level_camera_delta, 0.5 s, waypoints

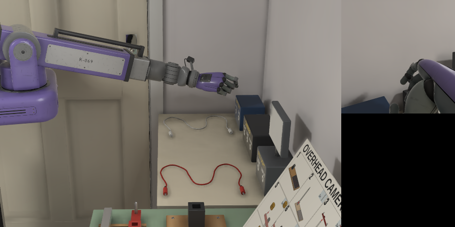R 223 561 1711, 75 60 28, 61 -45 -65, 21, tips 16 20 106, 17 76 105, 6 36 86, -9 31 78, -19 32 70. Base. Camera 720, 0 36 93, 100 0 0

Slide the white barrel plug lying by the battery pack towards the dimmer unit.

R480569480523561526500t500500500i500500500m500500500r500500500l501500500 B500500500
